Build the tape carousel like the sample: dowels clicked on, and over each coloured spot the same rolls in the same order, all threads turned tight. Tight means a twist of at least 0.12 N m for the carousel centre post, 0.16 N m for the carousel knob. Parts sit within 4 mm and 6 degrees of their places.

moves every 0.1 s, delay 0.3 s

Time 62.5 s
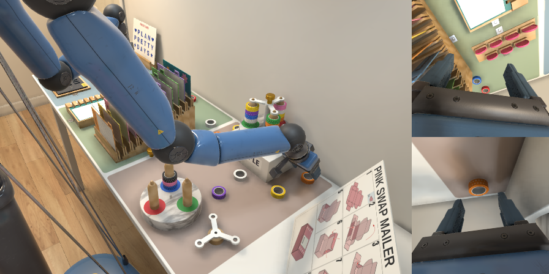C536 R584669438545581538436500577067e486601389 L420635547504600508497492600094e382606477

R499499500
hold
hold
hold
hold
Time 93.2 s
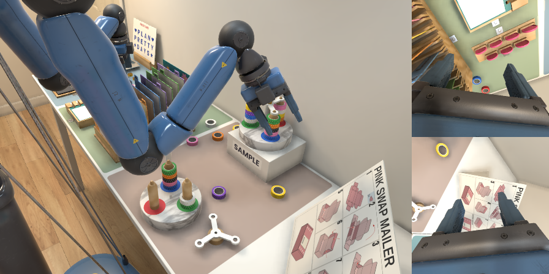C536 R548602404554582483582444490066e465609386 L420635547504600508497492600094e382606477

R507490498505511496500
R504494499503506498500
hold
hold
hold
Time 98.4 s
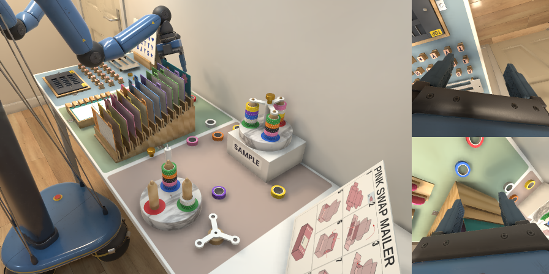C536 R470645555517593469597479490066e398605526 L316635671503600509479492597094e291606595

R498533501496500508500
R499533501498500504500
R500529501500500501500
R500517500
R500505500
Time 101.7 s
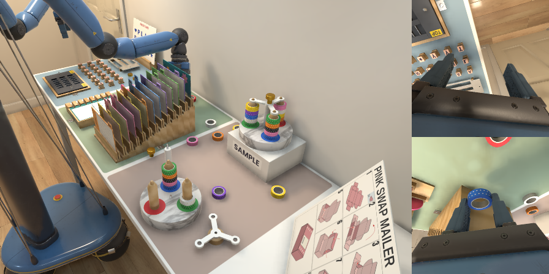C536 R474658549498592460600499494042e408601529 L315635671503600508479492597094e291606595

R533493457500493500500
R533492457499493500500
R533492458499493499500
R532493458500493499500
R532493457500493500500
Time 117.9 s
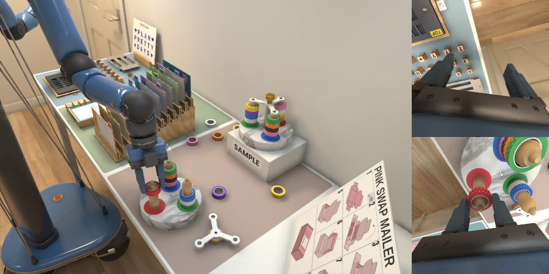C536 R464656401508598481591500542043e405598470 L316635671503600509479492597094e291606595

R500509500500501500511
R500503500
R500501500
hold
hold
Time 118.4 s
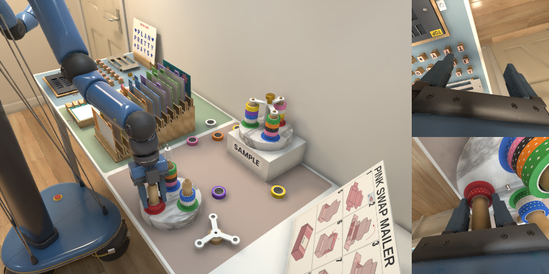C536 R464667401508598481591500541043e405597470 L316635671503600509479492597094e291606595

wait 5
R499500500
hold
hold
hold
R500485500500500500504 L501491505503497498500
R500468500500500500509 L503482510506494496500
R500456500 L505474515508492495500
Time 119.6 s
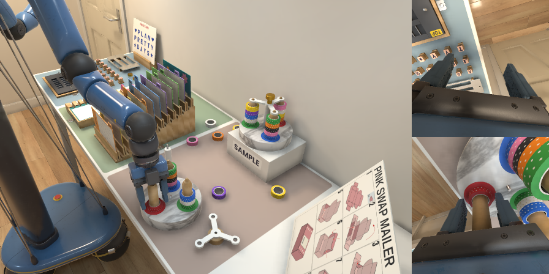C536 R464667401508598481591500541054e405597470 L316635671503600509479492597094e291606595

R499452500500500500512 L505469518510490494500
R500460500 L505466520511489493500
R500472500 L506466519511488493500
R500485500 L506466518511489493500
L505468517510490494500
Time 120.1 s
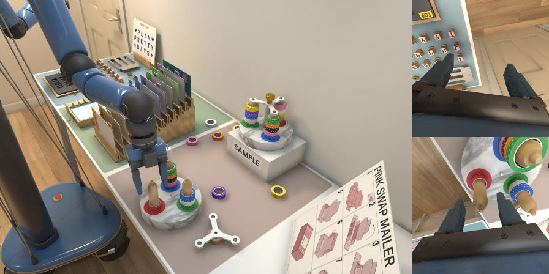C536 R464648401509598481591500541066e405598470 L318623678509597523464481592094e292604598

L503476514508492495500
L502485509505495496500
L501493504
hold
L500500500
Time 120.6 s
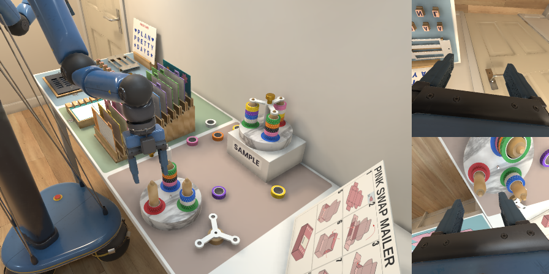C536 R464642401508598481591500541066e405597470 L320607687514590542446471579094e293603602

hold
hold
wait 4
B500498499
B499495498
L501500499 B498492497
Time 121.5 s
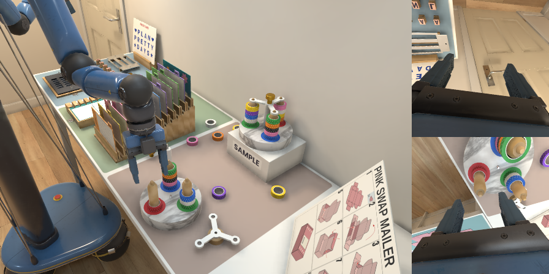C536 R464642401508598481591500541066e405597470 L321606687514589543445471578094e293602602

B497488495
B496483493
B495479492
B495475490
B494472489
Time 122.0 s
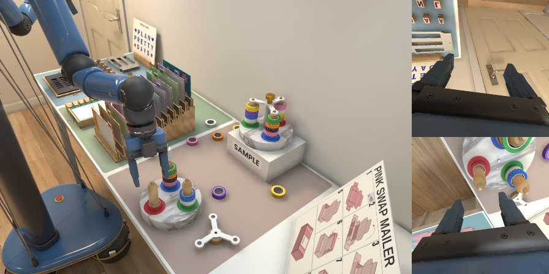C536 R466642395508598481592500540066e408597464 L327606684515589542446471579094e298603598

B493469487
B492466486
B492462485
B491460484
B490458483
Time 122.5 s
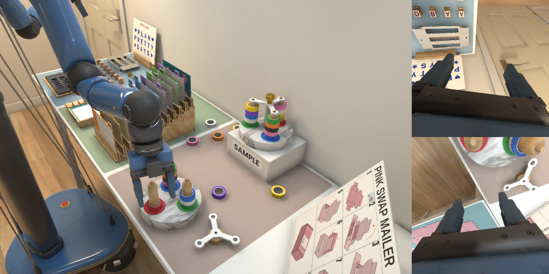C536 R471642376507598480593500536066e417597448 L346606671517589542450471582094e313603587

B490456482
R500500499 B490454481
B489453481
B489452481
B489452480
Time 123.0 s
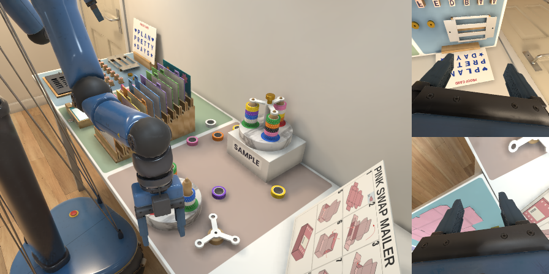C536 R478642348506598480596500529066e429597424 L373606650520589541455471585094e335603569

B489452480
B489452480
B489453481
B489454481
B490455482
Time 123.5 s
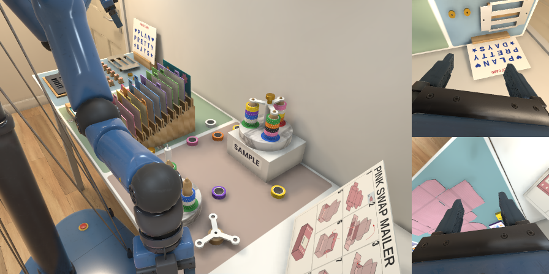C536 R484642316504598480598500522066e440597395 L402606625523589539462471588094e358603548

B491456482
B491459483
B491462484
B492464486
B493467487
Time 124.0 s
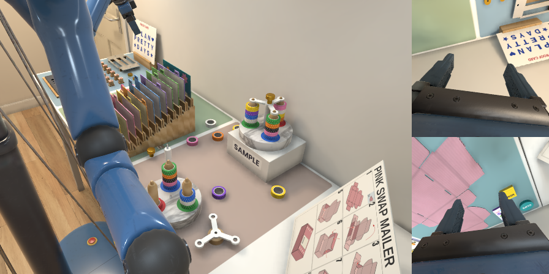C536 R487642286503598479599500515066e449597368 L427606600525589537468471590094e377603526

B493470488
B494474489
B495477491
B496481492
B497485494
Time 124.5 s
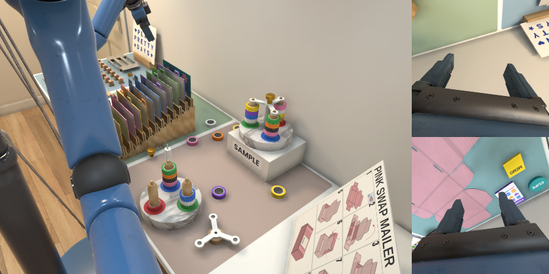C536 R487642264502598479599500510066e453597349 L443606581527589536473471592094e390603510

B498490496
B499494498
hold
hold
hold
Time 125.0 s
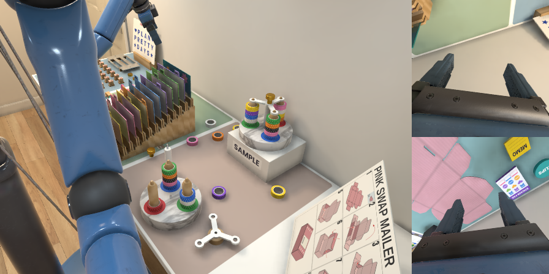C536 R488643255501598479600500508066e455597340 L450605573528589536475471592094e395603503

hold
hold
hold
R504501514500497500500
R509501530500493501500
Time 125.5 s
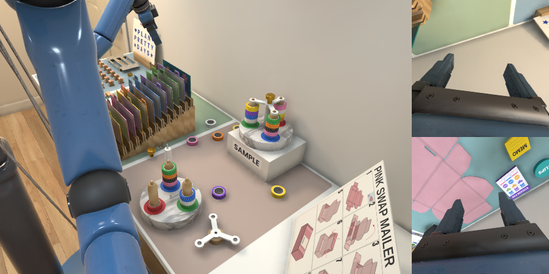C536 R487642256501598479600500508066e455597341 L450606574528589535475471592094e395603503

R513501542501490501500
R515501549501489501500
R515502552501488501500
R515503552501488502500
R515503551501488502500
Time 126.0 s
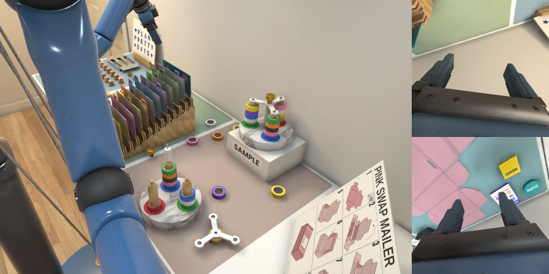C536 R493643273503598480598501522066e454604353 L450606574528589535475471592094e395603503

R516503551501488501500
R516503551502488501500
R515502552502488501500
R515502552501488501500
R516503552501488501500
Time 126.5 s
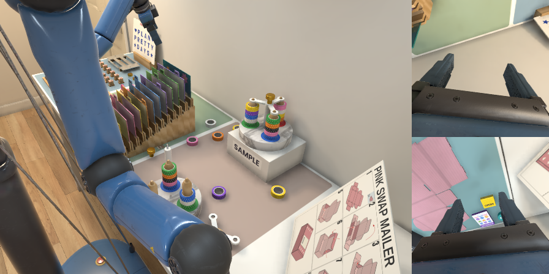C536 R501644302504598482590504544066e449609370 L450606574528589535475471592094e395603503

R516503551502488502500
R516502551502488502500
R516503552501488501500
R515503552501488501500
R515502552502488501500
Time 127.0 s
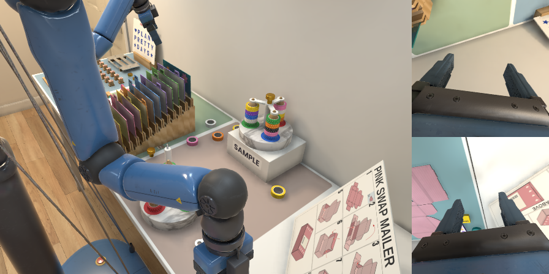C536 R510645330505599485577506563066e443611381 L450606574528589535475471592094e395603503

R514502552502488501500
R513503552502487501500
R511503553502487501500
R509503554501488501500
R507503554501488501500
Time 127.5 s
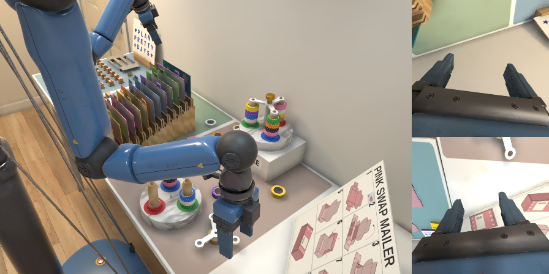C536 R518647359506599488560506580066e440612385 L450606574528589535475471592094e395603503

R505502554502488501500
R503502554502488502500
R501503554502488502500
R500502555502488501500
R498502555502488501500
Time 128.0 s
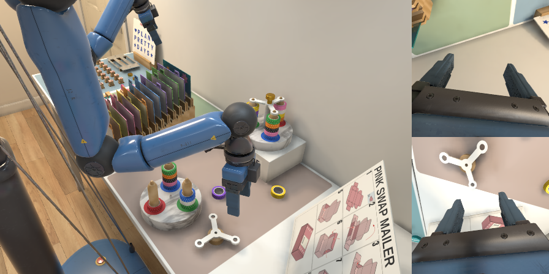C536 R521648389506599491540506591066e441612386 L450606574528589535475471592094e395603503

R497502555502488501500
R497502555501488501500
R496502555501488502500
R496503555502488502500
R497503555502488501500
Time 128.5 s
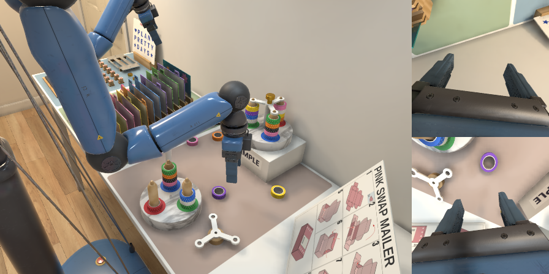C536 R519650419505600493518506598066e446611390 L450606574528589535475471592094e395603503

R497502555502488501500
R496501555502488502500
R496502555502488502500
R496502555501488501500
R496502554501488501500
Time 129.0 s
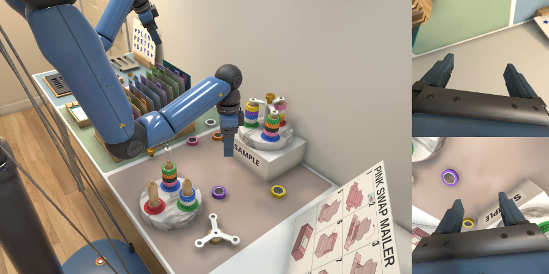C536 R517651449503600496494504600066e455608401 L450606574528589535475471592094e395603503

R496501554502488501500
R496502554502487502500
R496503552502487502500
R496510545501489501500
R497519536501491501500
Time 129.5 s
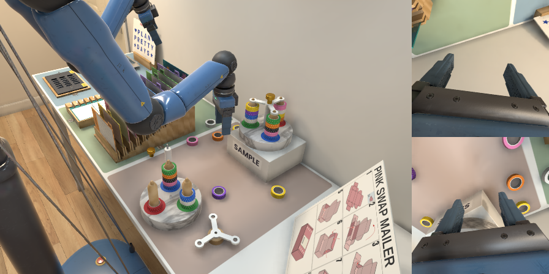C536 R514653479501600498471502596066e463601418 L450606574528589535475471592094e395603503

R498529523
R499537512
R500536504
R501528500
R501515499
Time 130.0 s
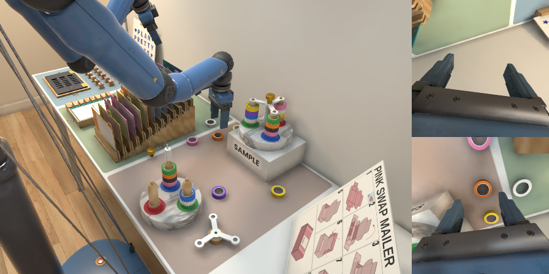C536 R513665496499600499459501591066e468592432 L450606574528589535475471592094e395603503

hold
hold
hold
R499508500500499500493
R498515500500499500490
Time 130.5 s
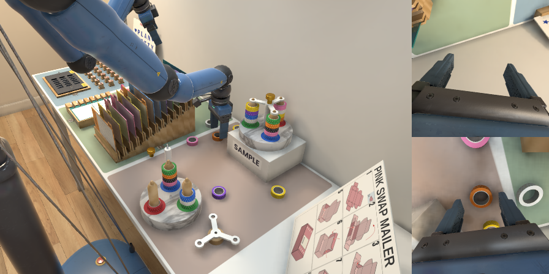C536 R513673496500600500459500591066e470590434 L450606574528589535475471592094e395603503

R498512500
R500507500
hold
R500500500
hold
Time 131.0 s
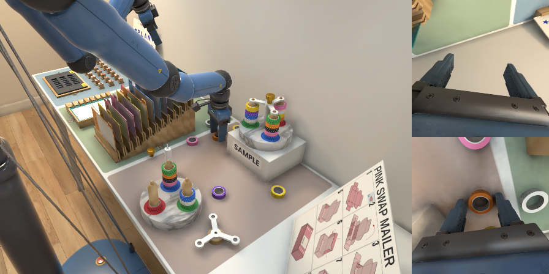C536 R512678496499600500458500591056e471588436 L450606574528589535475471592094e395603503

R499500500500500500483
R500500500
hold
hold
hold
hold
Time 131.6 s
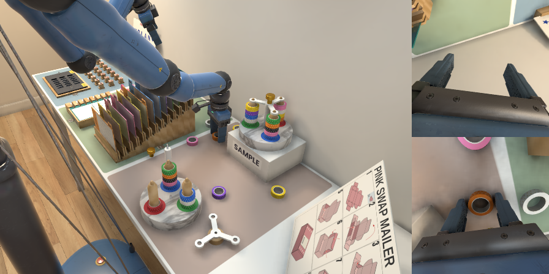C536 R512678496500600500458500591042e471588436 L450606574528589535475471592094e395603503

R500500500500500500496
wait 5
R499500500
hold
hold
hold
R500484499
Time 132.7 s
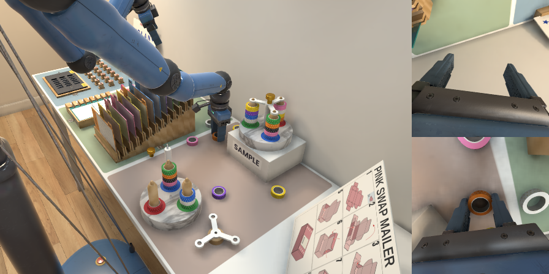C536 R512678497500600500458500591042e471587436 L450606574528589535475471592094e395603503

R499467498
R496457491
R491455484
R487459474
R483466466
R480476460
